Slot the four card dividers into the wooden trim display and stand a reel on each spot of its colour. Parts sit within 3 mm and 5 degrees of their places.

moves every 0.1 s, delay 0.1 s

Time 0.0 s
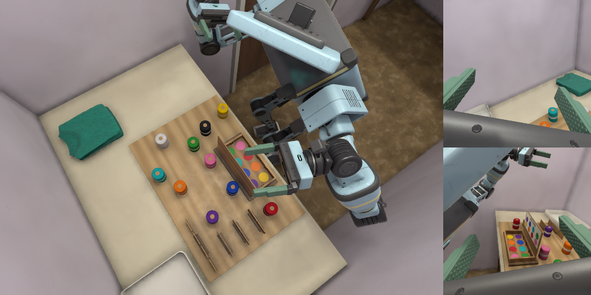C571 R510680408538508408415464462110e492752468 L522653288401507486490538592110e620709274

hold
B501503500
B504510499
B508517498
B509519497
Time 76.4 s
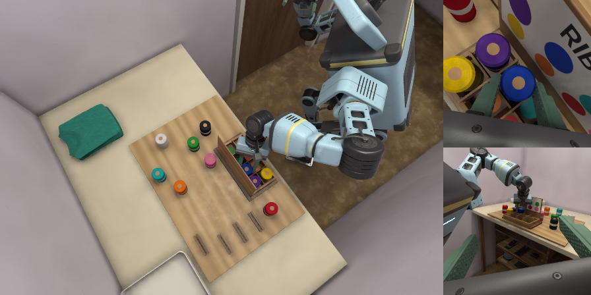C571 R582703466475498403407472524110e623776515 L532746314489587452403501525044e597665303

hold
hold
L500501500500500500510
L500501500500500500508
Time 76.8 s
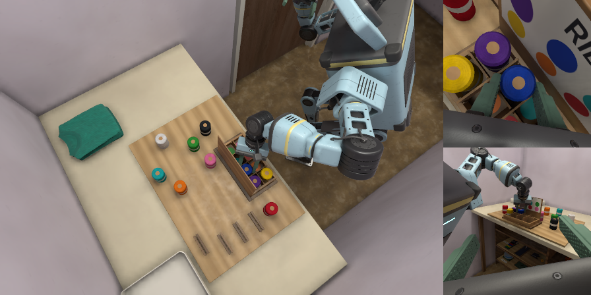C571 R582703466475498403407472524110e623776515 L532746314488587451403501525044e597665303

hold
hold
L500499500
L500493500
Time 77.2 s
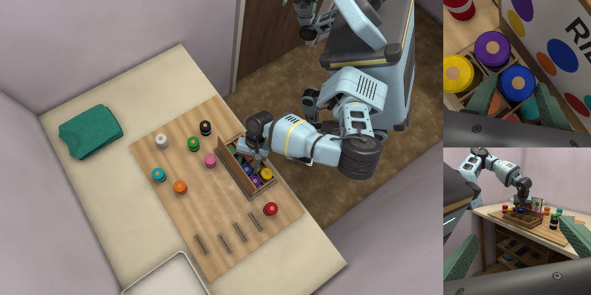C571 R582703466475498403407472524110e623776515 L532746314488587451403501525052e597665303

L500485501
L498473506
L496464513
L490466527500501500500
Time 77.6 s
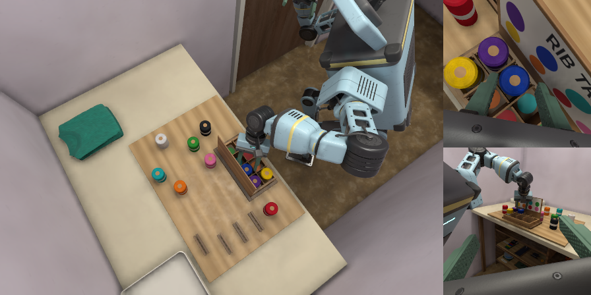C571 R582703465475498403407472524110e623776514 L531735317488587451403501525052e599662304

L484474540500503500500
L479482546499505500500
L475486546499507500500
L471489545499508500500
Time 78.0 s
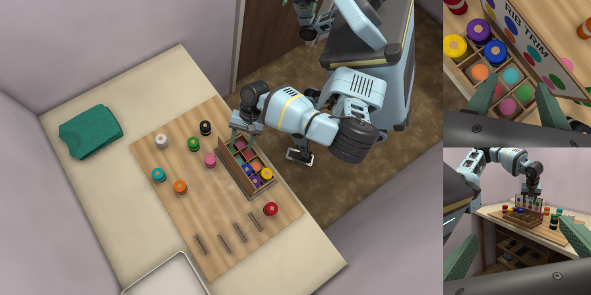C571 R582703466475498403407472524110e623776515 L522726335485586451405501531052e587656315

L465492542500508501500e467495530
L457494532500508501500e467505524
L451496518500509501500e468512518
L448497501499509501500e473517509
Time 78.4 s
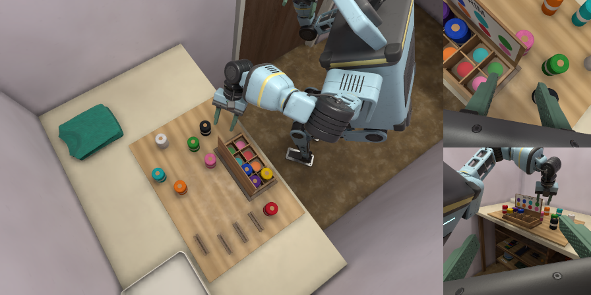C571 R582703466475498403407472524110e623776515 L503723349479586453410501543052e572657326

L448499485499508501500e480517504
L453502470499508501500
L460503461499509502500
L467505454499509502500
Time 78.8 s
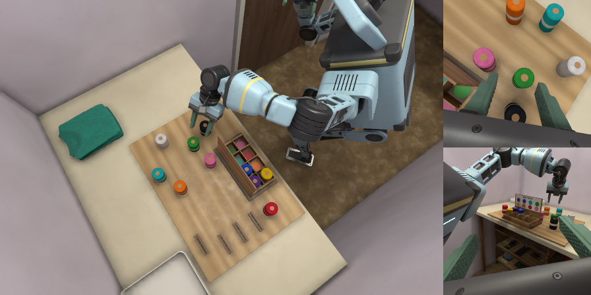C571 R582703466475498403407472524110e623776515 L483724338472585455416501554052e565664326

L474507449499508501500
L479509447499508501500
L484511447499508502500
L488514449499508502500
